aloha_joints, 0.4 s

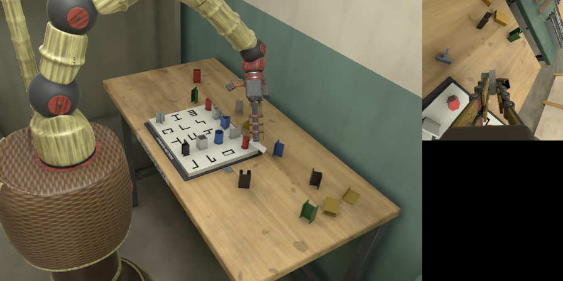R joints -7 21 41 73 -36 64 61, 614 -80 133, -13 -55 -82, -49 -68 54, 15. Torso joints 268. Base. Camera 70 -939 876, 32 72 -61, 93 -37 4
[-0.115, 0.368, 0.715, 1.270, -0.635, 1.112, 1.057, 0.11, 0.268, 0.000, 0.000, 0.000]

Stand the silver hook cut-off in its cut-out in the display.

[-0.067, 0.532, 0.585, 1.210, -0.323, 1.420, 0.397, 0.00, 0.268, 0.000, 0.000, 0.000]
